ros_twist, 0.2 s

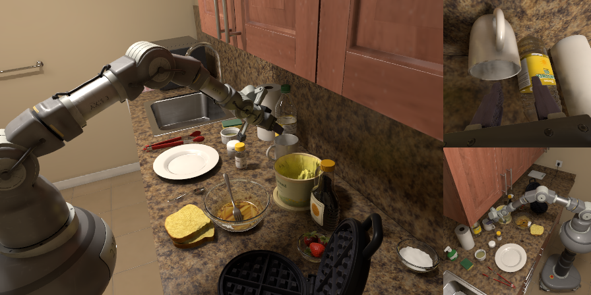R 767 285 154, 68 30 -67, -40 92 0, 44. Camera 308 -637 667, 23 84 -49, 94 -31 -10

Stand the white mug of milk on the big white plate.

twist: {linear: {x: 0.027, y: 0.018, z: -0.049}, angular: {x: 0.00, y: 0.00, z: 0.00}}
gripper: {position: 0.044}
